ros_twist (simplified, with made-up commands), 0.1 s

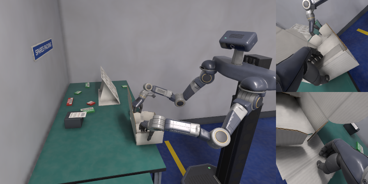R 600 -280 837, 1 1 -100, 89 46 1, 18, tips 16 34 123, 21 65 125, 4 68 125, -13 70 122, -27 71 109. L 605 51 875, 14 -21 -97, 1 98 -21, 61, tips 15 -14 124, 21 -91 125, 4 -89 125, -12 -85 121, -28 -88 109. Base. Camera 863 977 1552, -19 -91 -38, -98 20 1

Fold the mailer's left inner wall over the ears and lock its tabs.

right_twist: {linear: {x: 0.000, y: 0.000, z: 0.000}, angular: {x: 0.00, y: 0.00, z: 0.00}}
right_gripper: {position: 0.027}
right_thumb: {thumb_x: 0.000, thumb_y: 0.000, thumb_z: 0.000}
right_index: {index_x: 0.000, index_y: 0.000, index_z: 0.000}
right_middle: {middle_x: 0.000, middle_y: 0.000, middle_z: 0.000}
right_ring: {ring_x: 0.000, ring_y: 0.000, ring_z: 0.000}
right_little: {little_x: 0.000, little_y: 0.000, little_z: 0.000}
left_twist: {linear: {x: 0.002, y: 0.013, z: -0.042}, angular: {x: 0.28, y: -0.02, z: 0.00}}
left_gripper: {position: 0.052}
left_thumb: {thumb_x: 0.004, thumb_y: -0.011, thumb_z: -0.005}
left_index: {index_x: 0.000, index_y: 0.000, index_z: 0.000}
left_middle: {middle_x: -0.001, middle_y: 0.023, middle_z: -0.001}
left_ring: {ring_x: 0.000, ring_y: 0.000, ring_z: 0.000}
left_little: {little_x: 0.000, little_y: 0.000, little_z: 0.000}
cmd_vel: {linear: {x: 0.000, y: 0.000}, angular: {z: 0.00}}
